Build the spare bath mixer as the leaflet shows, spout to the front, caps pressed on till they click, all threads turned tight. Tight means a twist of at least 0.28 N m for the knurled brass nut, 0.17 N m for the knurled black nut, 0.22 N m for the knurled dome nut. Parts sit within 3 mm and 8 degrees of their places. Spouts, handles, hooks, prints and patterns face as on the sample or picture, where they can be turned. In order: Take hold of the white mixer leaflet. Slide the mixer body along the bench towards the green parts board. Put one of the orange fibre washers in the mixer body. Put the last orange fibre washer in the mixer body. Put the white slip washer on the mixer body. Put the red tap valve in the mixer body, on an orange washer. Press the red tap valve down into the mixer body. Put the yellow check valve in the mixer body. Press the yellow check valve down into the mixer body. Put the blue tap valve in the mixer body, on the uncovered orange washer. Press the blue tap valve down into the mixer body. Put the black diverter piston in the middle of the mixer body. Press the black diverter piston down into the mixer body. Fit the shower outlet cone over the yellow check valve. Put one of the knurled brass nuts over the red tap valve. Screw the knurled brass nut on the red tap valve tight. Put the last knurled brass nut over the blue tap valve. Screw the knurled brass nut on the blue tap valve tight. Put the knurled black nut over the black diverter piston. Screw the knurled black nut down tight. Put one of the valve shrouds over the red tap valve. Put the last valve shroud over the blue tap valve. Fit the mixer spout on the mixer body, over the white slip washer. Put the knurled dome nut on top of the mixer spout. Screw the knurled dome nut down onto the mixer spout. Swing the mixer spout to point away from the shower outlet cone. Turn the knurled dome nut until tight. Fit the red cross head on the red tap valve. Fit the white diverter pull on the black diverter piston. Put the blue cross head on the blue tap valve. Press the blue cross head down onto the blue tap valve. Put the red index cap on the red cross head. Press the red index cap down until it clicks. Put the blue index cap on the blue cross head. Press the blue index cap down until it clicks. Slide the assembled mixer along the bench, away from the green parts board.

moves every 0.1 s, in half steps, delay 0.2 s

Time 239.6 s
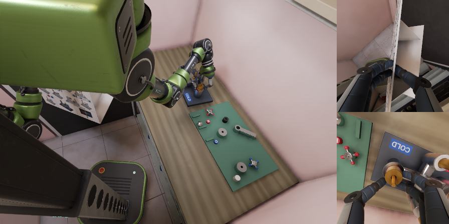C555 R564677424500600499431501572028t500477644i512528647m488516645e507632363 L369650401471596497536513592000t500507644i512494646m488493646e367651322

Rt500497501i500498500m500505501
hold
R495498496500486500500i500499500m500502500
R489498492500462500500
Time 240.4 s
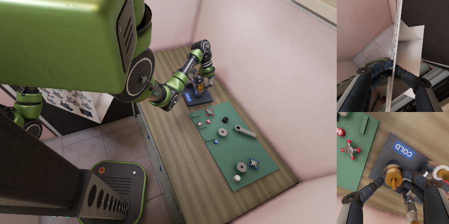C555 R563677423500600500416500555039t500471645i512528647m488528646e504635361 L369650401471596497536513592000t500507644i512494646m488493646e367651322

Rt500505500i500495500m500496500
R498498499t500505500i500495500m500496500
Rt500505500i500500499m500496500
R498498499500500500500t500499500i500501500m500496500
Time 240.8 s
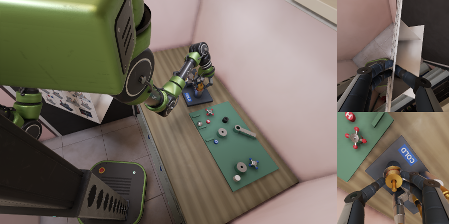C555 R563676422500600500406500533030t500477645i512524647m488524646e502638356 L369650401471596497536513592000t500507644i512494646m488493646e367651322

Rt500506498i500494499m500496499
Rt500518493i500484496m500488496
Rt500523490i500481494m500484494
hold
Ri500482494m500484495
Rt500522490i500480493m500483494
Rt500525489i500478492m500480493
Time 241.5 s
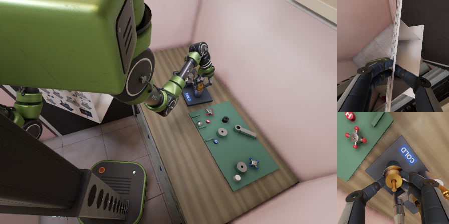C555 R563676422500600500406500533026t500479645i512522646m488522646e502638356 L369650401471596497536513592000t500507644i512494646m488493646e367651322

Rt500528487i500476491m500478492
Rt500529485i500475490m500477491
Li500523486m500524486
hold
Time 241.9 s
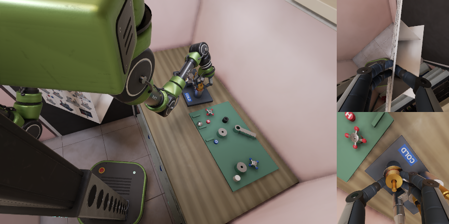C555 R563676422500600500406500533025t500480644i512522646m488521646e502638356 L369650401471596497536513592000t500507644i512494646m488493646e367651322

R497498498501508498500
R497498498501518498500
R497498498500526500500
R497498498500528500500
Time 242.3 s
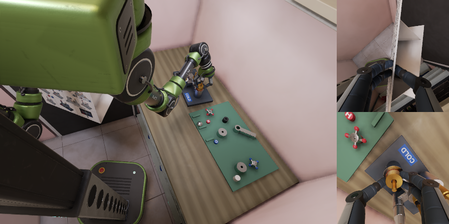C555 R563676422500600500406500534025t500480644i512522646m488521646e502638356 L369650401471596497536513592000t500507644i512494646m488493646e367651322

R497498498500522500500
hold
hold
hold
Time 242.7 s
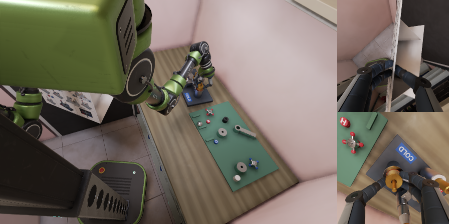C555 R563676422500600500411500546025t500479644i512522646m488522646e503637358 L369650401471596498536513592000t500507644i512494646m488493646e367651322

Rt500523491i500481494m500482494
Rt500508497i500494498m500494498
Rt500499500i500501500m500501500
Rt500498500i500502500m500502500
Rt500498500i500503500m500503500
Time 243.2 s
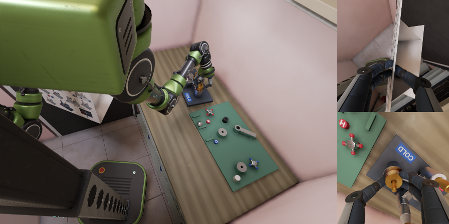C555 R562676422500600500412500547028t500478645i512522646m488523646e503637358 L369650401471596497536513592000t500507644i512494646m488493646e367651322

Rt500497500i500504500m500504500
Rt500495500i500505500m500504500
Rt500495500i500503500
Rm500502500
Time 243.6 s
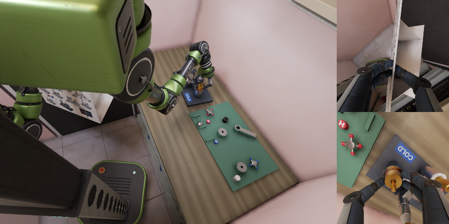C555 R562677422500600500412500548035t500474645i512526646m488526646e503637358 L369650401471596497536513592000t500507644i512494646m488493646e367651322

hold
R500492497
R500466497
R506438492t500502500i500499500m500499500
R528418475t500504499i500496499m500497499
